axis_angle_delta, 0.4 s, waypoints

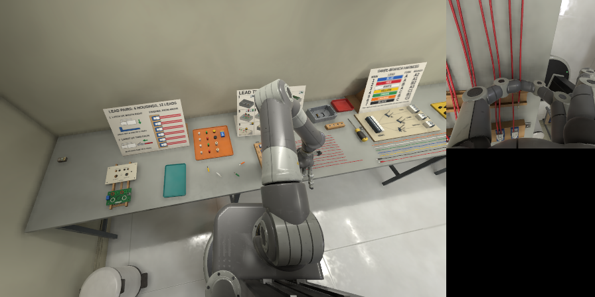R 456 -273 15, -15 -3 -99, -97 -18 16, 0, tips 0 -10 159, 30 117 164, 0 7 161, -30 114 166. Base. Camera 9 157 986, 53 0 -85, 1 -100 0

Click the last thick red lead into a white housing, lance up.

position: -0.5 3.0 2.0; rotation: 0.00 -0.99 0.12 3.6; thumb: 0.0 1.7 -1.3; index: 0.0 -0.8 0.5; middle: 0.0 -2.7 -2.0; ring: 0.0 -0.8 0.5
base: 0.0 0.0 0.0
